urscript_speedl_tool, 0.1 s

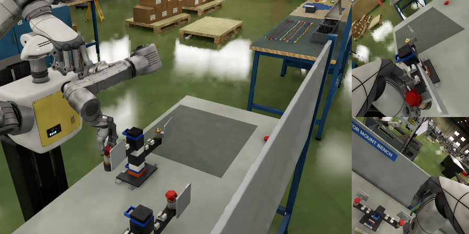R -248 315 749, 0 100 -1, 86 0 -51, 22, tips 15 24 122, 17 78 123, 7 47 80, -11 43 71. L -245 704 992, -6 99 -16, -30 -17 -94, 32, tips 14 -25 134, 26 -74 135, 6 -74 135, -11 -46 60. Base. Camera 940, 1 50 87, 100 -1 0

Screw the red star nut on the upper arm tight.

speedl(in_tool([0.000, 0.000, 0.000, 0.00, 0.00, 0.00]), a=5) # right
rq_move(201) # right
set_thumb([0.000, 0.000, 0.000]) # right
set_index([0.000, 0.000, 0.000]) # right
set_middle([0.000, 0.000, 0.000]) # right
set_ring([0.000, 0.000, 0.000]) # right
speedl(in_tool([0.000, 0.000, 0.000, -0.01, 0.02, -0.04]), a=5) # left
rq_move(208) # left
set_thumb([0.000, 0.091, 0.020]) # left
set_index([0.001, -0.037, 0.006]) # left
set_middle([0.000, -0.041, 0.006]) # left
set_ring([0.000, 0.000, 0.000]) # left
set_base([0.000, 0.000, 0.00])
